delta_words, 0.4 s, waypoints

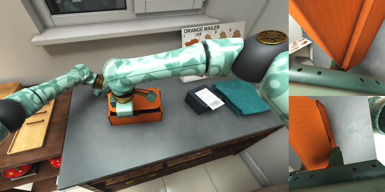R -63 407 273, -1 99 10, 8 10 -99, 0. L -114 486 454, 76 64 6, -64 76 -7, 0. Base. Head 2 48. Camera 1289, 0 74 67, 100 0 0

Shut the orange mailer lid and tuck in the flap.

R right 2 up 27 near 17 tipaway 0 open 1 L right 0 B500500500
